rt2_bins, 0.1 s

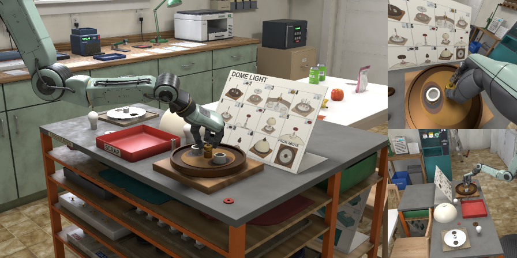R 653 -159 93, 11 32 -94, 95 -31 0, 12, tips 20 35 148, 21 77 149, 8 54 76, -14 52 68. Base. Camera 147 -1456 606, 32 90 -31, 94 -33 -1

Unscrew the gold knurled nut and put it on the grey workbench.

0 128 128 128 128 128 151 255 128 128 128 128 128 128 128 128 128 128 128 128 128 128 128
